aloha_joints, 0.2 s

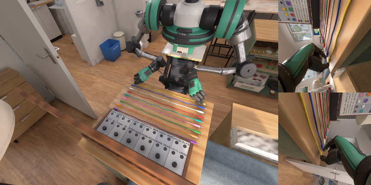R joints 7 39 -57 132 -39 -112 33, 313 -229 22, 5 -76 -65, 100 0 8, 7, tips 15 31 124, 16 62 125, 6 44 74, -10 40 66, -22 39 60. L joints 8 37 -59 131 -39 -112 31, 316 214 23, 7 76 -65, -100 2 -8, 8, tips 15 -31 124, 15 -63 126, 6 -44 74, -10 -40 66, -21 -39 59. Torso joints 336. Base. Camera 877 145 635, -57 -37 -73, -46 88 -8
[0.145, 0.649, -1.026, 2.286, -0.689, -1.955, 0.546, 0.08, 0.015, -0.031, 0.124, 0.015, -0.063, 0.126, 0.006, -0.044, 0.074, -0.010, -0.040, 0.066, -0.021, -0.039, 0.059, 0.114, 0.684, -0.991, 2.300, -0.677, -1.946, 0.568, 0.07, 0.015, 0.031, 0.124, 0.016, 0.062, 0.125, 0.006, 0.044, 0.074, -0.010, 0.040, 0.066, -0.022, 0.039, 0.060, 0.336, 0.000, 0.000, 0.000]

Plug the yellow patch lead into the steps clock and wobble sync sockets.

[0.099, 0.631, -1.003, 2.257, -0.722, -1.917, 0.547, 0.08, 0.015, -0.031, 0.125, 0.016, -0.063, 0.126, 0.006, -0.044, 0.074, -0.010, -0.040, 0.066, -0.021, -0.039, 0.060, 0.070, 0.662, -0.969, 2.267, -0.709, -1.906, 0.571, 0.07, 0.015, 0.031, 0.125, 0.015, 0.063, 0.126, 0.006, 0.044, 0.074, -0.010, 0.040, 0.065, -0.021, 0.039, 0.059, 0.337, 0.000, 0.000, 0.000]
